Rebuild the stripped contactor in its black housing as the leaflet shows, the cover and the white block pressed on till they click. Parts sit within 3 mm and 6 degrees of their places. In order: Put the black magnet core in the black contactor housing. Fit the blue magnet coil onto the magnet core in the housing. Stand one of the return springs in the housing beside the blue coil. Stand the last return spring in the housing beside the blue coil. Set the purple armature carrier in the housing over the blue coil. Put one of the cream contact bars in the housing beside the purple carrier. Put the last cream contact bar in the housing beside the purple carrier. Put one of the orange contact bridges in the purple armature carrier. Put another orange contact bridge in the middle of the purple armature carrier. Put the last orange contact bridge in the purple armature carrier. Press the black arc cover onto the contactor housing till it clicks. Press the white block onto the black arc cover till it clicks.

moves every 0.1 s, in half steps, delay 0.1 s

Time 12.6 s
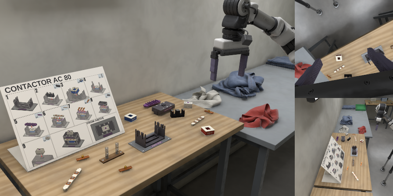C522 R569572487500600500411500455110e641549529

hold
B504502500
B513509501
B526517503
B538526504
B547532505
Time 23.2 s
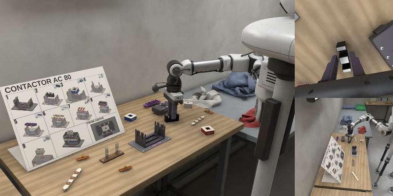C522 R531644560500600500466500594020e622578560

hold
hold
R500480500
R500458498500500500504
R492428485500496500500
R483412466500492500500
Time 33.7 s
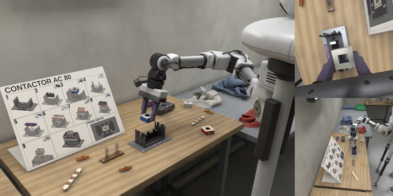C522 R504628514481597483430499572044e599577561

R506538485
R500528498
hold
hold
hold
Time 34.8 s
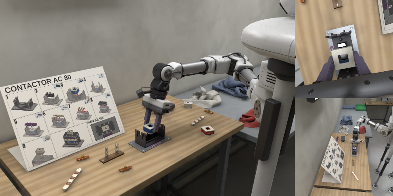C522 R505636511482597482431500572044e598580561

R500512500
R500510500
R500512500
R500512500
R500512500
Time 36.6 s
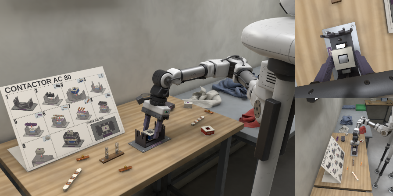C522 R505642511482597482431500572052e598583561

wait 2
R500484500
R500464500
R500444502
R498436498500500500477
R486446488502500500500
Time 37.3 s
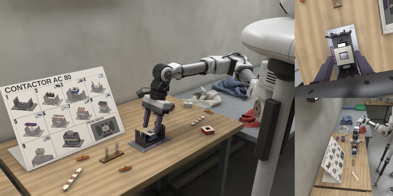C522 R505633511482597482431500573052e598579561

R470462472503500495500
R447480453507500493500
R426488438511500490500
R414496426512500488500
R412500422512500488500
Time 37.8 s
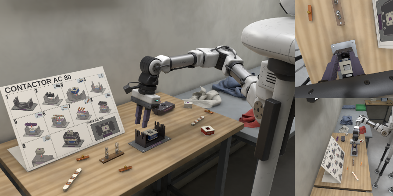C522 R491627499488599489431500572029e576570554

R412504422510500488500
R412506424510500488500
R415512428510500488500
R424518434511500490500
R445526455507500495500
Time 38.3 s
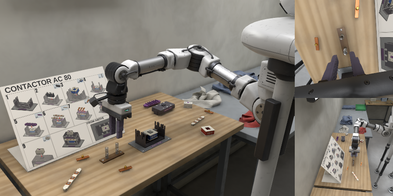C522 R470629480499600498431501572029e546569534

R468528474504500497500
R486520490502500500500
hold
hold
hold
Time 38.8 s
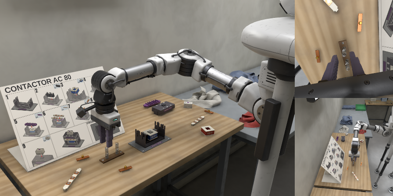C522 R466633477500600500431500573029e540570529

hold
hold
R503512504
R505522505
R505528505
R502522502
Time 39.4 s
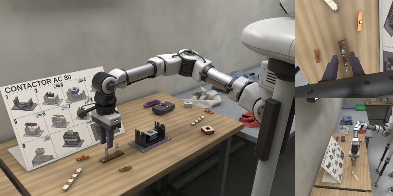C522 R467636477500600500431500572029e541572530

R500514500
hold
hold
R500500500500502500480
hold
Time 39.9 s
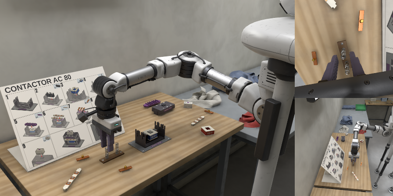C522 R467638478500600500431500573029e541573530

R500502500
hold
hold
hold
hold
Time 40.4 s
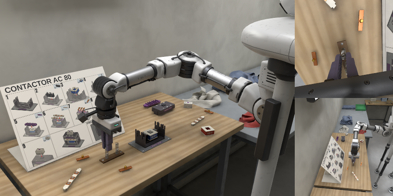C522 R467638478500600500432500573012e541573530

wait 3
R500482500
R500462500
R505438503
R512428510
R535428531
R560440552
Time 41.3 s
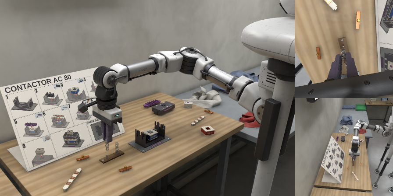C522 R468626479500600500432500573012e545566532

R583462571500498502500
R594480579
R599496583502500500500
R594504577502500500500
R574516562
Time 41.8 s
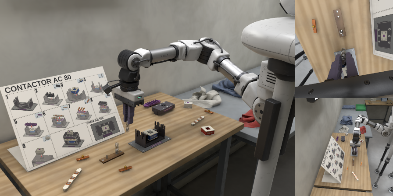C522 R489619497498600501431498573012e569561548

R551528543
R525536521
R509538507
R500526500
hold
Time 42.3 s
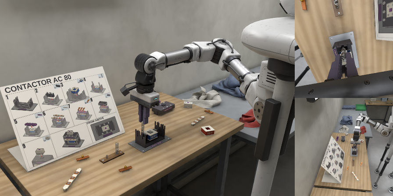C522 R498626505498600501431498572012e577565552

R500502500
hold
hold
hold
R498504498500500502500
R498508498
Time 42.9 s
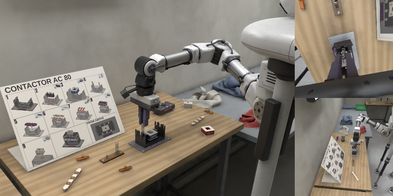C522 R498627504498600501431497572012e577565552

R498510498
R500512498
R500512498
R500512500
R500512500
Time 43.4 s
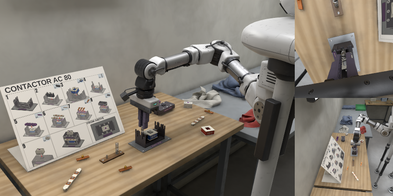C522 R498630504497600501431497572012e576566553

R500512500
R500512500
R500512500
R500514500
R500512500
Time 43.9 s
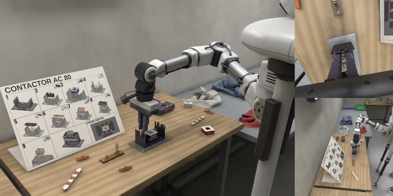C522 R498633504497600501431497572012e576567553

R500512500
R500512500
R500512500
R500512500
R500512500
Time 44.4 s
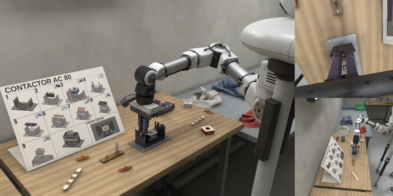C522 R498636504497600502431497572012e575569553

R500510500
hold
hold
R500502500500500500510
R500502500500500500509
hold
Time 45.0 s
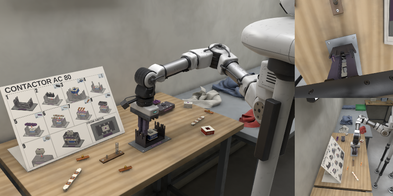C522 R498637504497600502431497572019e575569553

hold
hold
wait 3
R500480500
R498460498
R489450492
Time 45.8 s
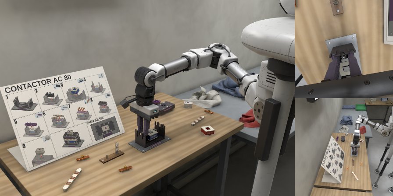C522 R498634504497600501431497572021e576568553

R477458481500500500508
R450472459500500498500
R422486439499500496500
R406502425
R408512424498502498500
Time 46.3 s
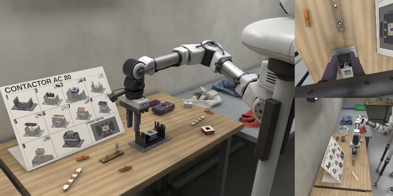C522 R484628493499600501431499572029e559566544

R433524443498502498500
R459530468
R482524488
hold
hold
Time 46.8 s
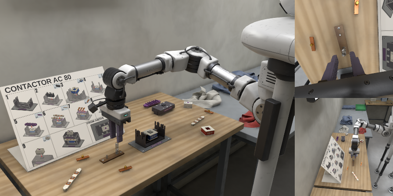C522 R474633485500600500432500573029e548569537

hold
R500500500
R500506500
R500518500500498500500
R498528500
R498528500
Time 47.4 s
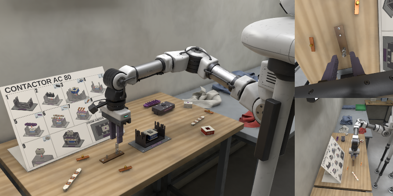C522 R474635485500600500431500573029e548571537

R500518500
hold
hold
R500500500500500500480
hold
R500502500
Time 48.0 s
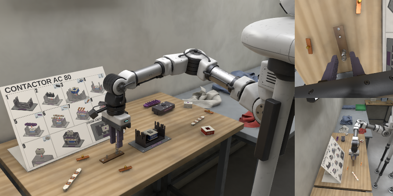C522 R474638485500600500431500572029e548572537

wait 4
R500500500500500500497
R500500500500500500497
R500500500500500500497
R500500500500500500505
hold
hold
hold
R500484500
R500464500
R503442504
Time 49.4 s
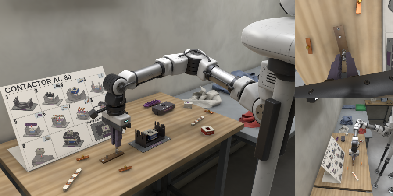C522 R474636485500600500431500572012e548570537

R509432509
R530432528
R555440547
R579456567e584482552
R590472576
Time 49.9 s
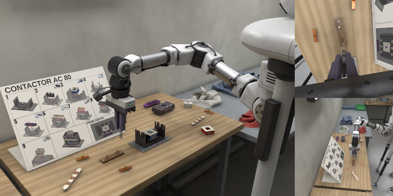C522 R481621491499600500431500572012e560563543

R595488581
R595496581
R592504580502500498500
R588510574
R567518557
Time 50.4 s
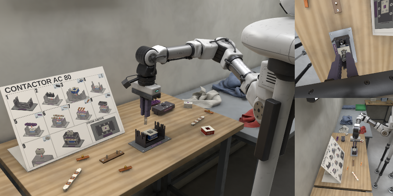C522 R505619511500600501431499572012e587563555

R544526538
R521534517
R507536507
R500526500
hold
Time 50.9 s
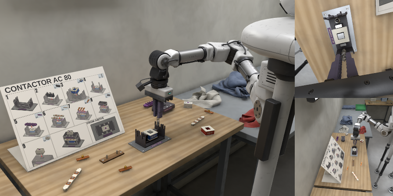C522 R513626518501600501431500572012e594567557

hold
hold
R500500502
R500504502
R500508502502500500500
R502512500
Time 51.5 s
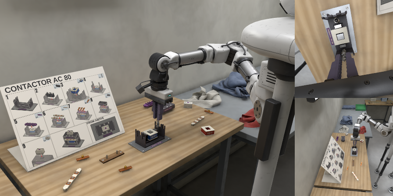C522 R513627518501600501431500572012e594567558

R500512500
R500512500
R500512500
R500512498
R500512500
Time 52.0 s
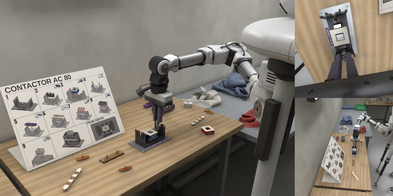C522 R513630518501600502431499572012e594568558

R500512500
R500512500
R500512500
R500512500
R500512500
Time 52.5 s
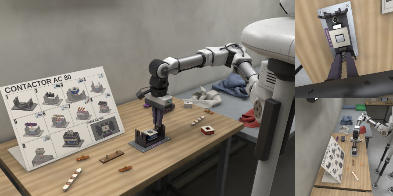C522 R513633518501600502431499572012e594570558

R500512500
R500512500
R500512500
R500512500
R500512500
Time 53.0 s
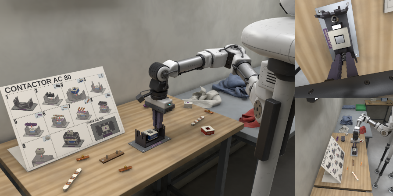C522 R513636518501600502431499572012e593571559

hold
hold
hold
R500500500500500500510
R500500500500500500509
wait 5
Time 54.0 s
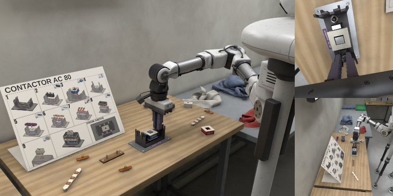C522 R513637518501600502431499572020e593571559

hold
hold
hold
hold
hold
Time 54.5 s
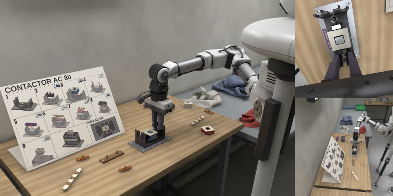C522 R513637518501600502431499572021e593571559

R500482500
R500464502
R499456510
R499460524500500500523
R496472557
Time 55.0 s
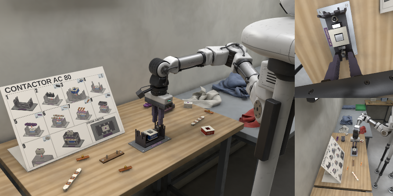C522 R513630520501600502431499572021e595568558

R495482588
R494492612
R495496622
R494498626500500500500
R494498626
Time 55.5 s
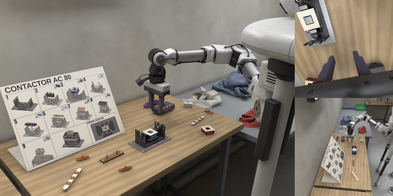C522 R511627547501600501431500572044e601571559

R494500626
R494502626500498500500
R494504628
R492506626
R492510626500500502500
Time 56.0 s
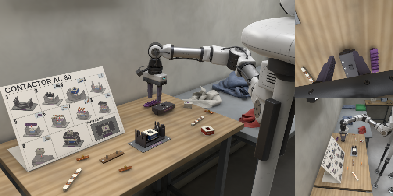C522 R510627578501600500430501572044e599575560

R494516624
R495526618
R493536602
R494542570
R495540537
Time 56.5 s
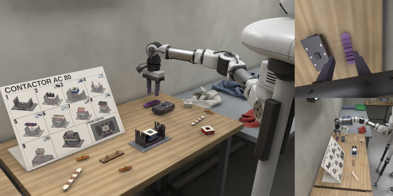C522 R509634605500600499430501572044e587581559

R498526512
hold
hold
hold
R497524496
R497546492
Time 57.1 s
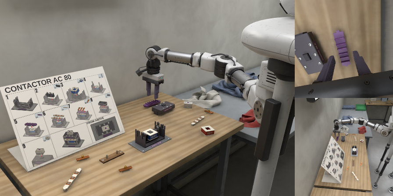C522 R509638606500600500430500572044e587583560

R499556492
R499544496
R500526498
hold
hold
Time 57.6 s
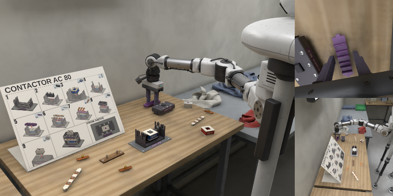C522 R508648605500600500430500572044e588588560

R500498500500500500475
R500500500
hold
hold
hold
hold
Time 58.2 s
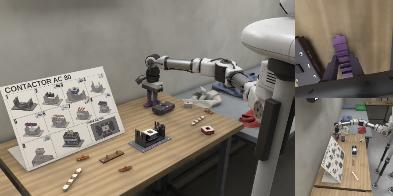C522 R508648605500600500430500572026e588588560

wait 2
R500478500500500500493
R499456496500500500504
R499430478
R499424452
R498430419
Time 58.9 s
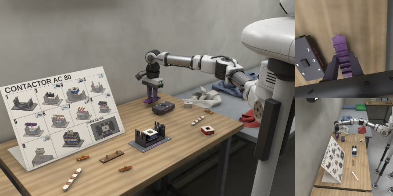C522 R508639602500600500430500572026e590581560

R497448393
R496466377
R496476373
R497486371
R495490369
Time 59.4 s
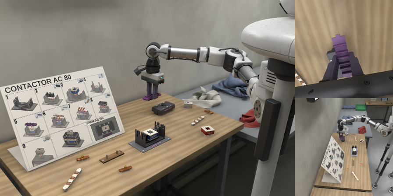C522 R507628575500600501430499572026e598574560

R495494371
R495496371498502498500
R495498369
R495500369
R495502371e469494494
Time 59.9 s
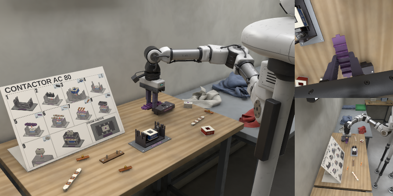C522 R506627543501600501431500572026e595570558

R496504373
R495508382
R495512396
R498518430
R498522460
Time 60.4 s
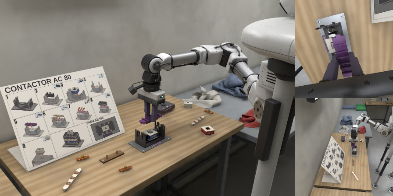C522 R505629514501600501431500572026e585568556

R500516486
R499506496
hold
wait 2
R500504502
R500508500
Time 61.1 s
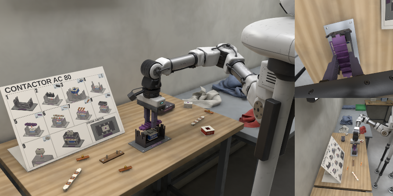C522 R505632511501600500431500572026e584569556

R500510500
R500510500
R500512500
R500512500500502502500
R500512500
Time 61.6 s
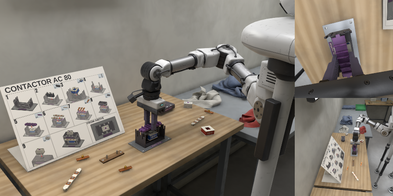C522 R505634511501600500431500572026e584571556

R500508500
hold
hold
R500502500500500500510
R500502500500500500508
hold
